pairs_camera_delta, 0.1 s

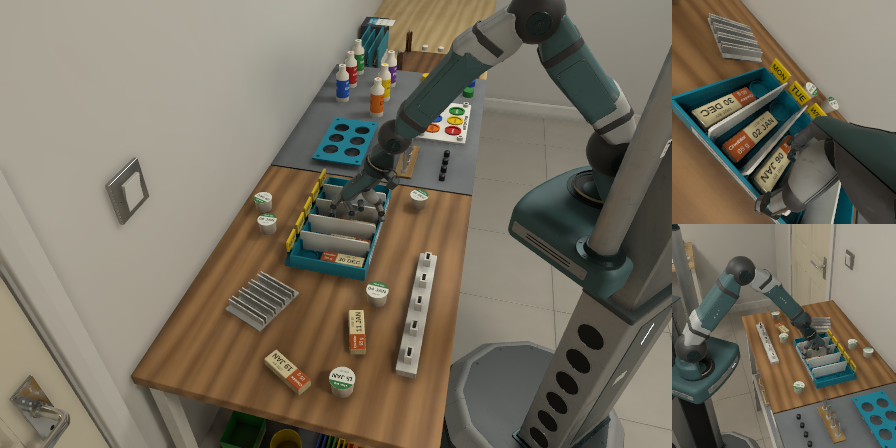R 68 -14 1261, 24 76 61, -96 8 28, 67, tips 16 3 124, 21 42 64, 4 127 121. Base. Camera 866, -1 -76 -65

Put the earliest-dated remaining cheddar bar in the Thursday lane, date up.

position x=-1 y=-1 z=-1 rotation rx=+0.1 ry=+0.0 rz=+0.0 thumb thumb_x=+0 thumb_y=-1 thumb_z=+0 index index_x=+0 index_y=-1 index_z=+1 middle middle_x=+0 middle_y=+0 middle_z=+0
